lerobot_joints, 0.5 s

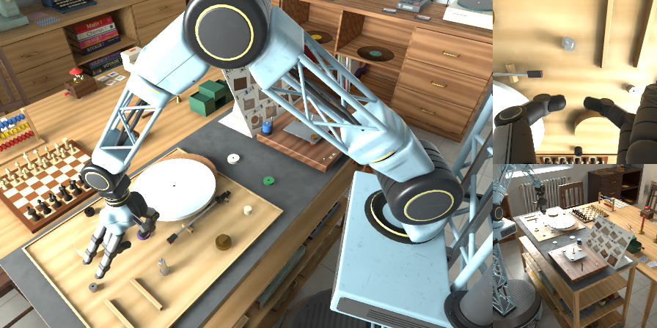R joints -19 43 -8 103 8 36 -58, 709 152 907, 0 -1 -100, 42 91 -1, 29, tips 0 -27 158, 30 123 159, 0 25 161, -30 124 157. Torso joints 558. Base. Camera 223 590 1709, 25 -70 -67, -95 -32 -1
{"j1.pos": -19.4, "j2.pos": 42.8, "j3.pos": -7.9, "j4.pos": 102.6, "j5.pos": 8.4, "j6.pos": 35.6, "j7.pos": -58.3, "grip.pos": 19, "thumb_x.pos": 0.0, "thumb_y.pos": -27.1, "thumb_z.pos": 158.2, "index_x.pos": 30.3, "index_y.pos": 122.5, "index_z.pos": 159.0, "middle_x.pos": 0.0, "middle_y.pos": 24.8, "middle_z.pos": 160.5, "ring_x.pos": -30.3, "ring_y.pos": 124.3, "ring_z.pos": 157.2, "t1.pos": 558.3, "forward.pos": 0.0, "left.pos": 0.0, "turn_left.pos": 0.0}

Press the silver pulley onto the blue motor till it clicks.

{"j1.pos": -25.4, "j2.pos": 50.9, "j3.pos": -7.4, "j4.pos": 87.9, "j5.pos": 8.1, "j6.pos": 41.7, "j7.pos": -50.3, "grip.pos": 19, "thumb_x.pos": 0.0, "thumb_y.pos": -27.5, "thumb_z.pos": 158.3, "index_x.pos": 30.3, "index_y.pos": 125.7, "index_z.pos": 155.8, "middle_x.pos": 0.0, "middle_y.pos": 24.3, "middle_z.pos": 160.4, "ring_x.pos": -30.3, "ring_y.pos": 124.4, "ring_z.pos": 157.7, "t1.pos": 558.4, "forward.pos": 0.0, "left.pos": 0.0, "turn_left.pos": 0.0}
